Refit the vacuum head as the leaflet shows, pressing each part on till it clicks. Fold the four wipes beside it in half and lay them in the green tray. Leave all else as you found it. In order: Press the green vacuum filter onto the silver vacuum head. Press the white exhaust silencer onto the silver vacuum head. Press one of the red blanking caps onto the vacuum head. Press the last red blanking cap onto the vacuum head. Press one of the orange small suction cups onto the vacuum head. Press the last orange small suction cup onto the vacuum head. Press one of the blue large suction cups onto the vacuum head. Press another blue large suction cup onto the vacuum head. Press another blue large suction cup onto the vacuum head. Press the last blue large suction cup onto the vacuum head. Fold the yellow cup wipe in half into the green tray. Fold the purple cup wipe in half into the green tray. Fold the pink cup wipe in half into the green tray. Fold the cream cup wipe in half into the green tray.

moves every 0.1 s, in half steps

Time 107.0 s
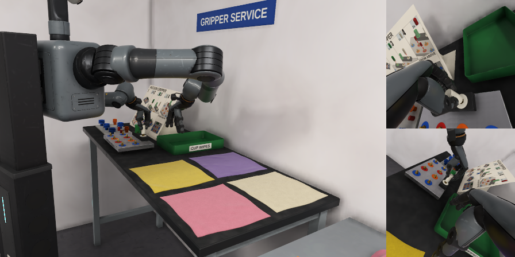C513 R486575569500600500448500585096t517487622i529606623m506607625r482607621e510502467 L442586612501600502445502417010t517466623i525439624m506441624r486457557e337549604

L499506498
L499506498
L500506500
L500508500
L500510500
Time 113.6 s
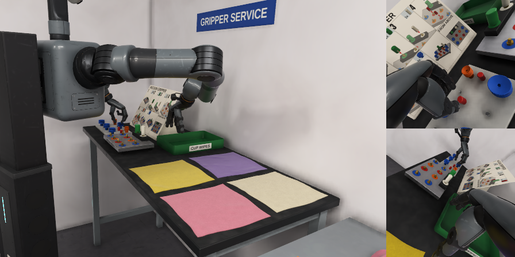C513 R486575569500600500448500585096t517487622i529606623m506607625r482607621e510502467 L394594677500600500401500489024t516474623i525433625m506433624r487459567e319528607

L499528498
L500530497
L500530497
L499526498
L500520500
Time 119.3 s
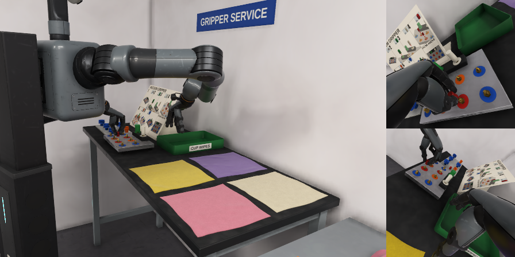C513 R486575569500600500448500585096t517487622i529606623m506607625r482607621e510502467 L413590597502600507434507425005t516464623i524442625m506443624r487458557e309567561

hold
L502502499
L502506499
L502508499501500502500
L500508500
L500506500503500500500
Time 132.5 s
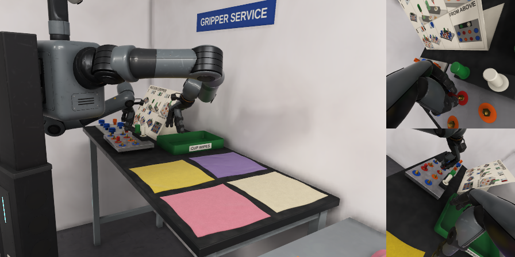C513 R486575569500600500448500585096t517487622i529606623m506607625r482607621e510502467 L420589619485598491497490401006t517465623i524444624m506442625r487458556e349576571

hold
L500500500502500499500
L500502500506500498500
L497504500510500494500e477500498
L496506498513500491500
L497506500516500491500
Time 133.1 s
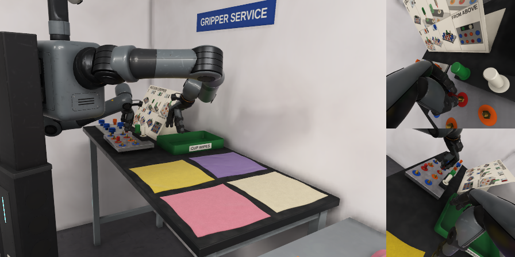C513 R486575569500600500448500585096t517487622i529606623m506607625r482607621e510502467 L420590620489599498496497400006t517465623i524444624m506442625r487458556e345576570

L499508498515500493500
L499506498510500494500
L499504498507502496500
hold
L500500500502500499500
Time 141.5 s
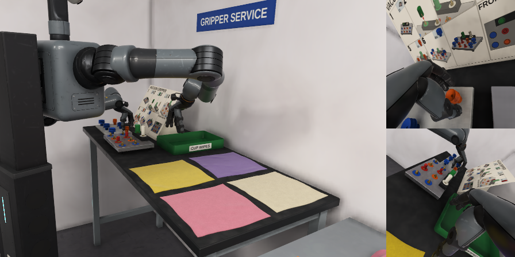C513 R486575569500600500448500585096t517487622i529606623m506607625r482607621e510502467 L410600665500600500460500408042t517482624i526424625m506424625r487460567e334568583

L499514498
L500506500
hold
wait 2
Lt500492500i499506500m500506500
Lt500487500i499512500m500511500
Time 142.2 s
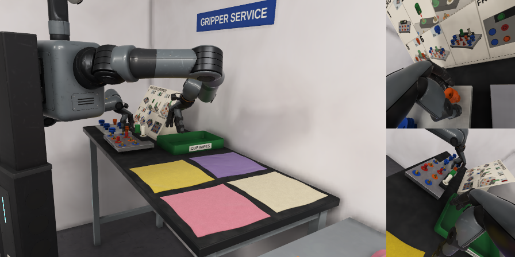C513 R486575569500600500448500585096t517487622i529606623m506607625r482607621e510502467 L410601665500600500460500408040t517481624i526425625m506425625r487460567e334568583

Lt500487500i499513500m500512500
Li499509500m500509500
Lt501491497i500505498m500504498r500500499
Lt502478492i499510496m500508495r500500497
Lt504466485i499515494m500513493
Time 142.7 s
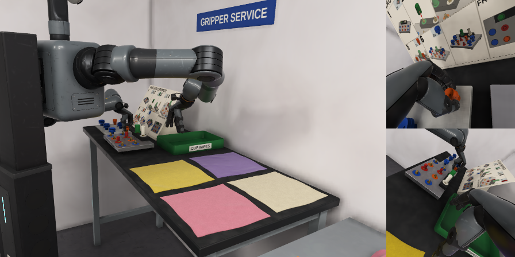C513 R486575569500600500448500585096t517487622i529606623m506607625r482607621e510502467 L410601665500600500460500408019t517471623i525435625m506435624r487459566e334568583

Lr500500497
Li499517494m500516494r500500497
L500498500t504472488i499518494r500500497
Lr500500497
hold
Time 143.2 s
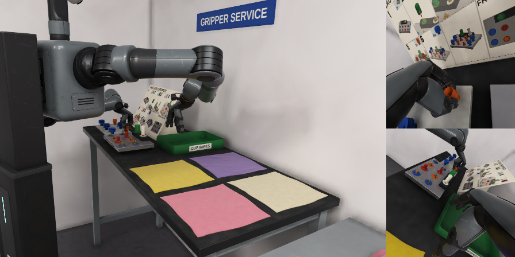C513 R486575569500600500448500585096t517487622i529606623m506607625r482607621e510502467 L410601665500600500460500408016t516468622i525435625m506435624r487459561e334568582

Lm500516493r500500497
L500498500
L500494500
L500488500t505470487r500499498
L500482500
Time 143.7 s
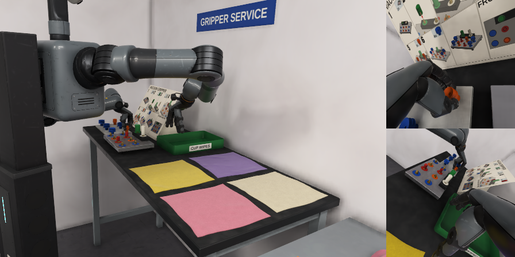C513 R486575569500600500448500585096t517487622i529606623m506607625r482607621e510502467 L410600665500600500460500408018t516469623i525435625m506435624r487459558e334568583

L499478498
L499476498t504469487r500498499
L500468497
L502452493
L507444481
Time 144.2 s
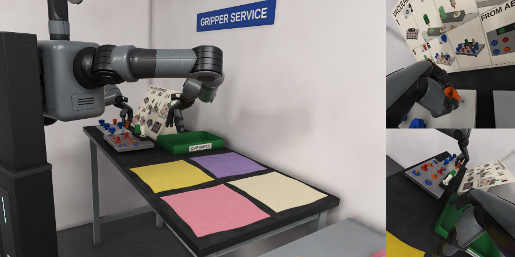C513 R486575569500600500448500585096t517487622i529606623m506607625r482607621e510502467 L410591664500600500460500408018t517470623i525435625m506435624r486457556e334567584

L513446463
L517452449
L519458442500502500500
L520466438
L520474435500500500500
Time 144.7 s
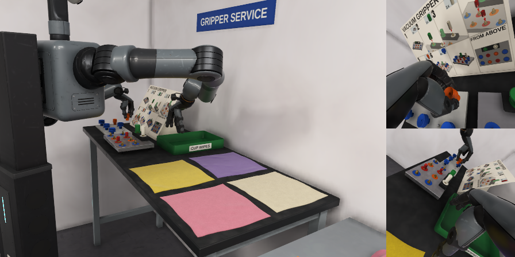C513 R486575569500600500448500585096t517487622i529606623m506607625r482607621e510502467 L414579650500600501460501409018t517470623i525435625m506435624r486457556e334568583

L522484434
L522492431e500510484
L524498429499500498500e500510482
L522502428
L522502428500500500500
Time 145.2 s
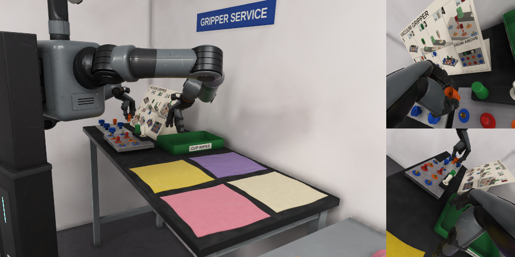C513 R486575569500600500448500585096t517487622i529606623m506607625r482607621e510502467 L420577631502600501460501408018t517470623i525435625m506435624r486457556e335571578

L522500428
L522500428500500500500
L524500429
L523504432
L522510436499500498500
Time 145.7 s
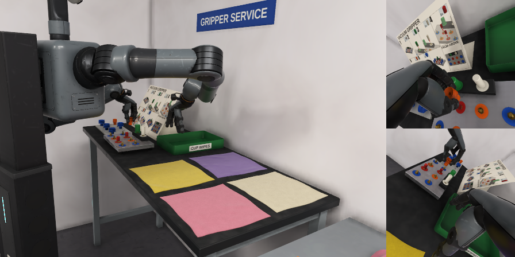C513 R486575569500600500448500585096t517487622i529606623m506607625r482607621e510502467 L425577612502600502460502408018t517470623i525435625m506435624r486457556e338574572

L516524452
L508544472500502500500
L502550490
L499538498e479498494
L498524501
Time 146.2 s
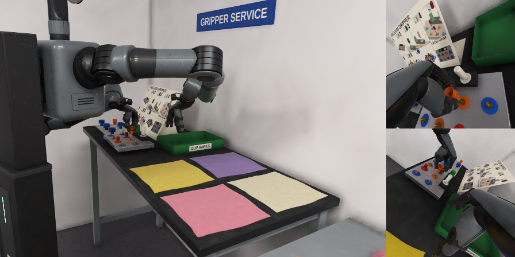C513 R486575569500600500448500585096t517487622i529606623m506607625r482607621e510502467 L428587605502600502460503408018t517470623i525435625m506435624r486457556e335575568

hold
hold
hold
L500502500502500499500
L498506501
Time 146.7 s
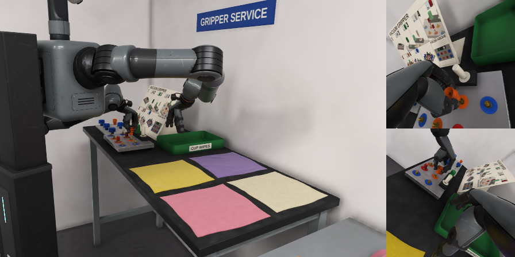C513 R486575569500600500448500585096t517487622i529606623m506607625r482607621e510502467 L428588605503600502460503409018t517470623i525435625m506435624r486457556e334575568

L498508501502500499500
L498508501503500497500
L499508498
L499508498502500499500
L500506500
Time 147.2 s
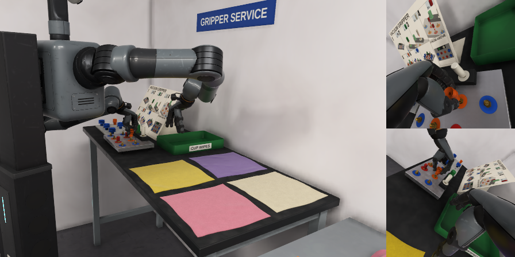C513 R486575569500600500448500585096t517487622i529606623m506607625r482607621e510502467 L427590605504600504460505409018t517470623i525435625m506435624r486457556e332575567

L500506500
L500506500
L500508500
L500508500
L500506500
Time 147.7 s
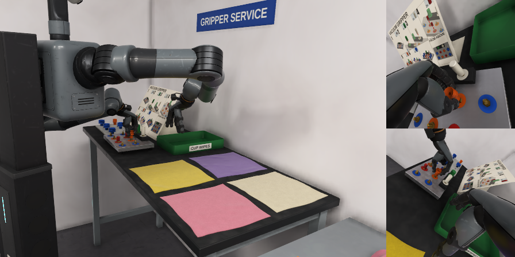C513 R486575569500600500448500585096t517487622i529606623m506607625r482607621e510502467 L428592605504600504460505409018t516470623i525435625m506435624r486457556e331575566

L500506500
L500508500
L500508500
L500508500
L499508498
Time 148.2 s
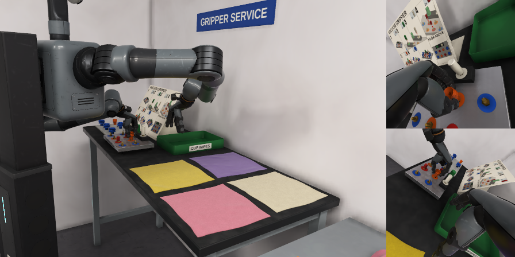C513 R486575569500600500448500585096t517487622i529606623m506607625r482607621e510502467 L428594605504600504460506409018t516470623i525435625m506435624r486457556e330575566

L499510498
L500514500
L500516500
L498518501
L498522501t506469487
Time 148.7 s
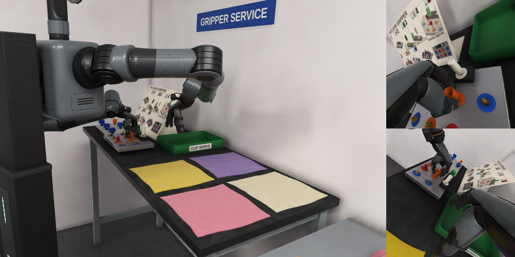C513 R485575569500600500448500585096t517487622i529606623m506607625r482607621e510502467 L428594605505600505460506409018t516470623i525435625m506435624r486457556e330575565

hold
Lt504468486i499518494m500516493
L500520500
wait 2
L500516500
L500510500498500501500
L500506500
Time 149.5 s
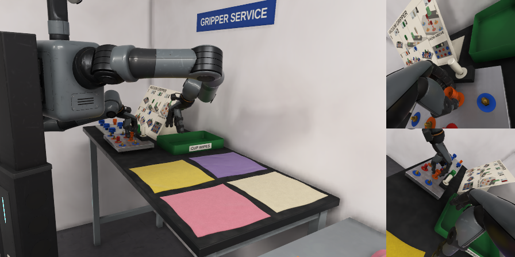C513 R486575569500600500448500585096t517487622i529606623m506607625r482607621e510502467 L427594605505600505460506409018t516469623i525435625m506435624r486457556e330575565

L500502500
L500498500
L500496500
hold
L500496500
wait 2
L500498500t502483495i499509497m500508497
L500500500t500499500i500500501m500501500
Lt500501500i500499500m500499500
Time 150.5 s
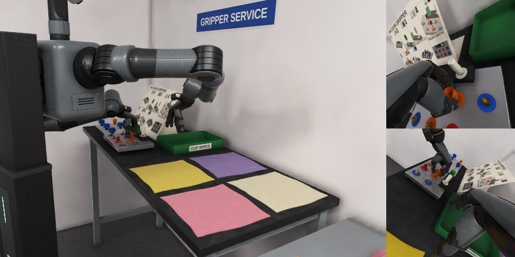C513 R486575569500600500448500585096t517487622i529606623m506607625r482607621e510502467 L427594605505600504460506409020t516471623i525434625m506434625r486457556e330575565

Lt500501500i500498500m500499500
Lt500501499i500498499m500498499
Lt500502500i500498500m500498500
Lt500509500i501493500m500491500r500502504
Lt501509500i501494500m500493500r500501505
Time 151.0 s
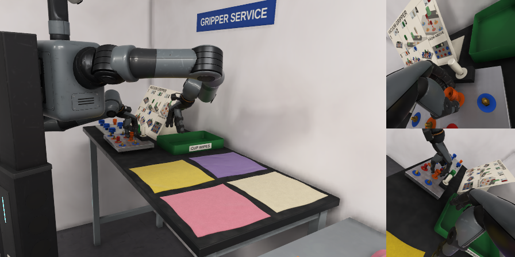C513 R486575569500600500448500585096t517487622i529606623m506607625r482607621e510502467 L427594605505600504460506409026t516473623i526431625m506431625r486457556e330575565

Lt501506501m500496500r500501505
Lr500501506
L499488498m500501500
L499472498r500501504
L499450498i500501500e514500517
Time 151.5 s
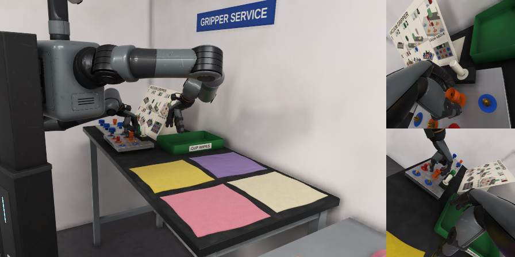C513 R486575569500600500448500585096t517487622i529606623m506607625r482607621e510502467 L427591605505600504460506409039t517481624i526425625m506426625r487459565e331575566

L498434501r500500502e522498523
L492440518r500500501
L482458537498498501500
L472478559498496501500
L465494573498496501500
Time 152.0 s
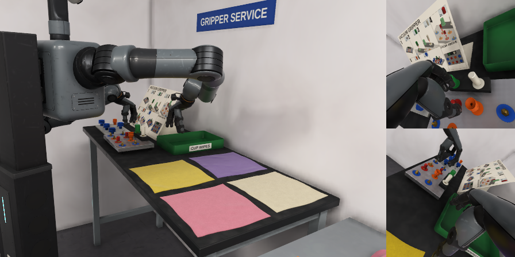C513 R486575569500600500448500585096t517487622i529606623m506607625r482607621e510502467 L424578613504600504461505408038t517481624i526426625m506426625r487459567e334574571

L462500578
L463502579500496500500
L463500579500496500500
L464500578500496500500e486484523
L464500578500496503500
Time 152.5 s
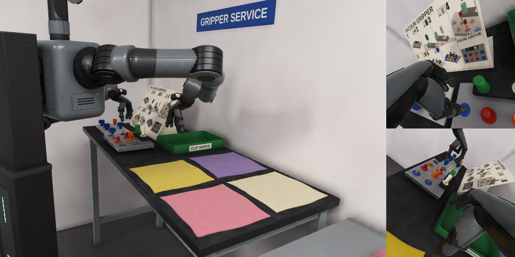C513 R486575569500600500448500585096t517487622i529606623m506607625r482607621e510502467 L415578632504600502463504407038t517481624i526426625m506426625r487459567e330571575

L462500578500496503500
L463500579500496500500
L464500578500496500500
L463500577500496500500
L463500577500496500500
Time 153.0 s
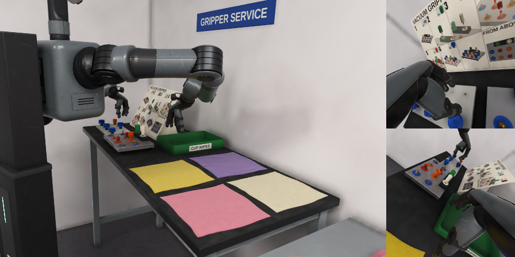C513 R486575569500600500448500585096t517487622i529606623m506607625r482607621e510502467 L406579654502600501467502406038t517481624i526426625m506426625r487459567e329567582

L463502577501496502500
L464500578501496502500
L464500578500496500500
L464500578500496500500
L464500578500496500500
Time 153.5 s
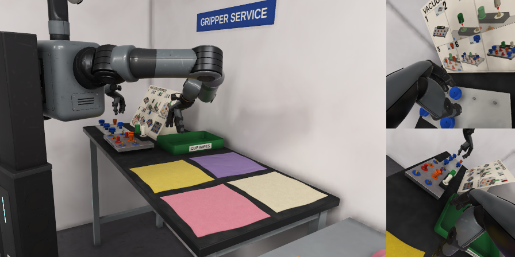C513 R486575569500600500448500585096t517487622i529606623m506607625r482607621e510502467 L395579677501600500470501405038t517481624i526426625m506426625r487459567e330561590

L462500578501496502500
L463504577500496503500
L466508574
L469520574500496500500
L469532571502496499500
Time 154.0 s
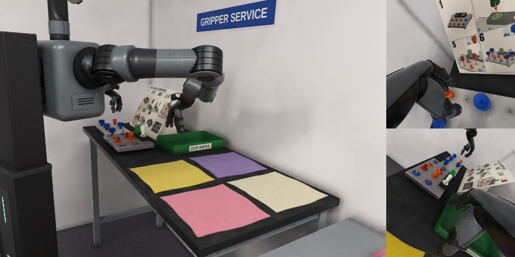C513 R486575569500600500448500585096t517487622i529606623m506607625r482607621e510502467 L386582699500600499474499404038t517481624i526426625m506426625r487459567e335553600

L472536569503496500500
L474534562503496500500
L479526547
L488516529501498502500
L495508512
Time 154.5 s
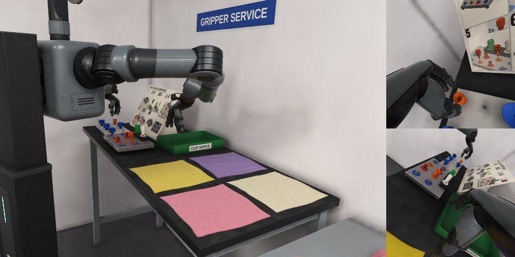C513 R486575569500600500448500585096t517487622i529606623m506607625r482607621e510502467 L380589713500600499476499403038t517481624i526426625m506426625r487459567e343547606

L500502503
hold
hold
L501510504t500501500i500498500m500499500
L501520507
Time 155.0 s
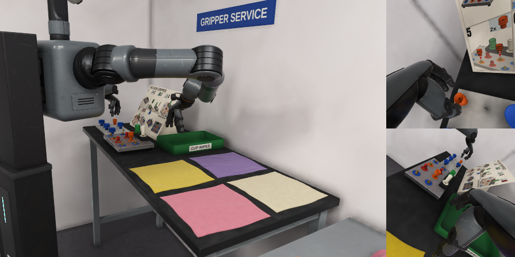C513 R486575569500600500448500585096t517487622i529606623m506607625r482607621e510502467 L380590714500600500476500403039t517481624i526426625m506426625r487459567e344547606

L501518504
L500516500
L500520500
L500526500
L502528499
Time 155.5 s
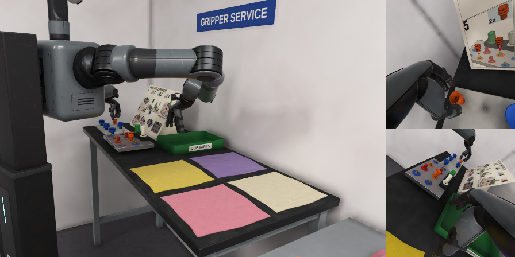C513 R486575569500600500448500585096t517487622i529606623m506607625r482607621e510502467 L380596715500600500476500403040t517482624i526424625m506425625r487459567e346547606

L502530499
L500522500
L500512500
L499506498
L499502498
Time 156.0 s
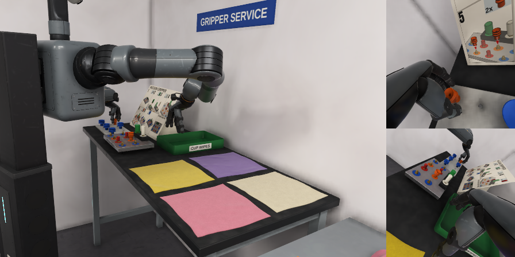C513 R486575569500600500448500585096t517487622i529606623m506607625r482607621e510502467 L380601715500600500476500403040t517482624i526424625m506425625r487459567e347548606

hold
hold
Lt500495500i500504500m500503500
Lt500490500i499509500m500509500
Lt500486500i499513500m500512500
Lt500488500i499513500m500513500
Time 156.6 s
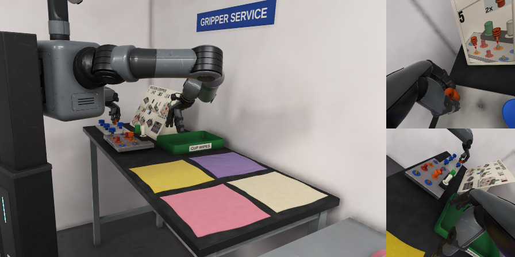C513 R486575569500600500448500585096t517487622i529606623m506607625r482607621e510502467 L380601715500600500476500403022t517472625i525434625m506434625r487459567e347548606

Lt500495498i500503499m500502499
Lt502482494i499507497m500506496r500500498
Lt504471488i499512495m500511494r500500497
L500500500t504469486i499515494m500514493
Lt503478492i499512496m500511496r500500497
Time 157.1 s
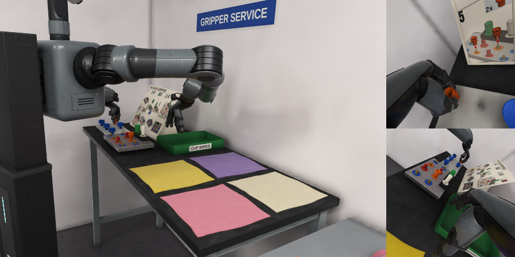C513 R486575569500600500448500585096t517487622i529606623m506607625r482607621e510502467 L380601715500600500476500403015t517467622i525435624m506435624r487459564e347548606

Lt502481493r500500497
Lm500510496
Lr500500497
L500496500
L500490500
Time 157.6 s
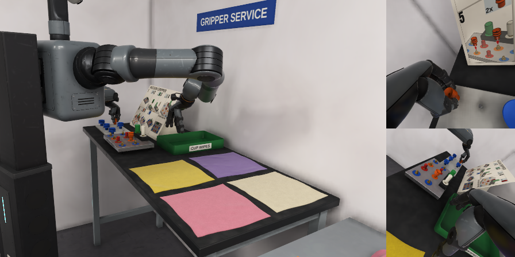C513 R486575569500600500448500585096t517487622i529606623m506607625r482607621e510502467 L380600715500600500476500403016t516468623i525436624m506435624r487459560e347548606

L500484500t503481493r500499497
L499482498
L499478498
L499472498
L500458494t503479493r500499499
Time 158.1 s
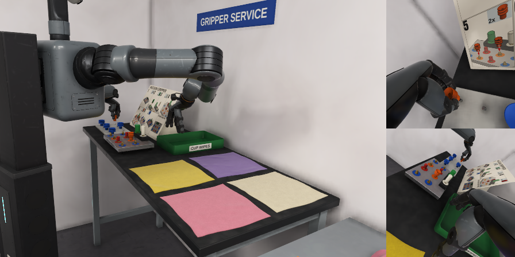C513 R486575569500600500448500585096t517487622i529606623m506607625r482607621e510502467 L380594714500600500476500403018t517470623i525435624m506435624r487458557e345547606

L503448485500502500500
L508452464500506500500e460512484
L515462444499508498500t503476491
L518472432499510498500t504473490i499514496m500513495
L518476429499510498500t504470488i499515495m500514494
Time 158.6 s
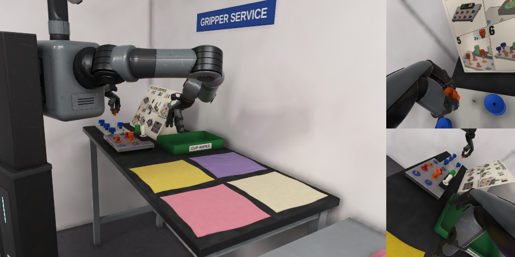C513 R486575569500600500448500585096t517487622i529606623m506607625r482607621e510502467 L383583701500600501470501404019t517470623i525435625m506434624r486457556e335552601

L518486426497510500500t504469487i499516494m500515493
L520494425497508500500
L520498425497508500500
L520500425497508500500
L520502425497506500500
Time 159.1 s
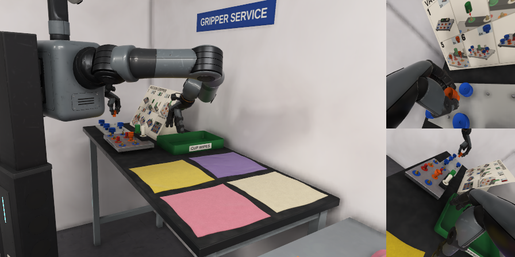C513 R486575569500600500448500585096t517487622i529606623m506607625r482607621e510502467 L388582681500600500463500407018t516470623i525435624m506435624r486457556e327559591

L521502424499506498500
L521502424499508498500
L520500425497508500500
L520500425497506500500
L520502422497506500500
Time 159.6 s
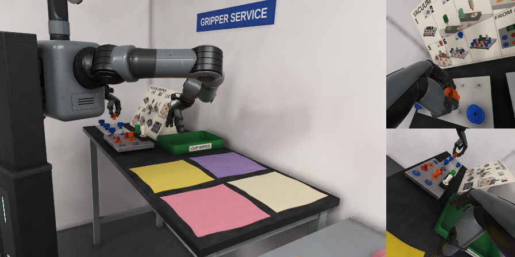C513 R486575569500600500448500585096t517487622i529606623m506607625r482607621e510502467 L393582662501600499458500409018t516470623i525435624m506435624r486457556e321564581

L520502425497508500500
L520502425497508500500
L520500425499506498500
L520500425500506500500e482506470
L520500425498508501500
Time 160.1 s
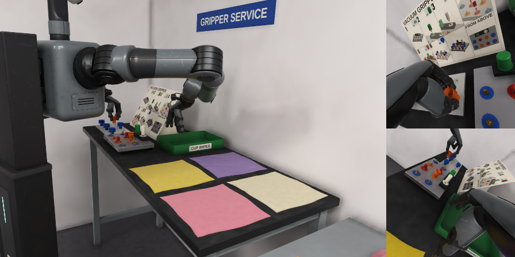C513 R486575569500600500448500585096t517487622i529606623m506607625r482607621e510502467 L398582639501600498452499412018t516470623i525435624m506435624r486457556e317567572

L520500425497508500500
L520502425497506500500
L520502425500506500500
L520500425499506498500
L518502426497506500500
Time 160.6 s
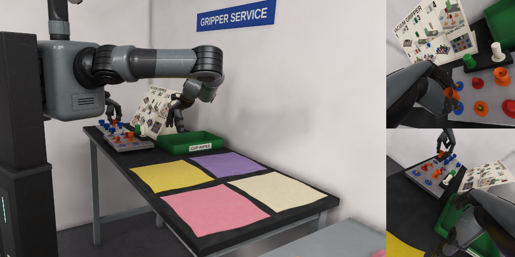C513 R486575569500600500448500585096t517487622i529606623m506607625r482607621e510502467 L403582619502600498447499415018t516470623i525435624m506435624r486457556e314569564

L516512439498506501500
L512524456500506500500
L506528476
L502526493
L500516500
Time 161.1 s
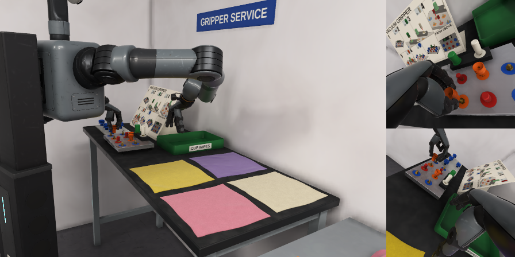C513 R486575569500600500448500585096t517487622i529606623m506607625r482607621e510502467 L405588611502600497445499417018t516470623i525435624m506435624r486457556e312569558

hold
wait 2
L500502500
L500506500
L500508500503500500500
L500506500
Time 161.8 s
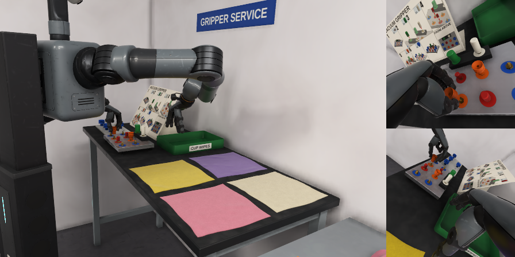C513 R486575569500600500448500585096t517487622i529606623m506607625r482607621e510502467 L405589611502600498444499417018t516470623i525435624m506435624r486457556e312569557

L500506500503500500500
L500506500503500500500
L500508500
L500508500
L500508500
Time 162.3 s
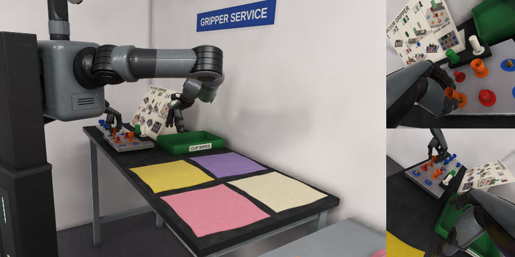C513 R486575569500600500448500585096t517487622i529606623m506607625r482607621e510502467 L405591611502600500444501417018t516470623i525435624m506435624r486457556e311569556

L500506500
L500506500
L500508500
L500508500
L500508500
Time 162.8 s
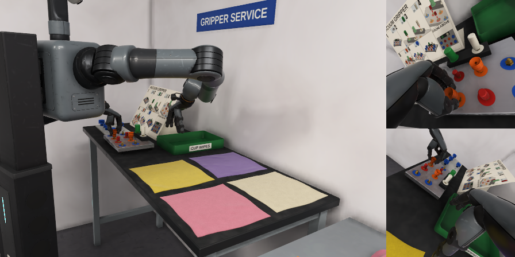C513 R486575569500600500448500585096t517487622i529606623m506607625r482607621e510502467 L405593611502600500444501417018t516470623i525435624m506435624r486457556e311569556

L500508500
L500508500
L500508500
L500512500500500500500
L500514500
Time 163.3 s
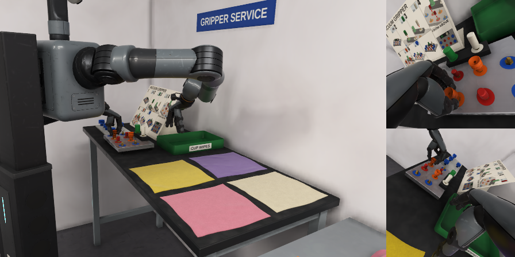C513 R486575569500600500448500585096t517487622i529606623m506607625r482607621e510502467 L405594611502600500444501417018t516470623i525435624m506435624r486457556e311569555

L500516500
L498520501
L498522501
Lt506469488
Lt504468487m500515494
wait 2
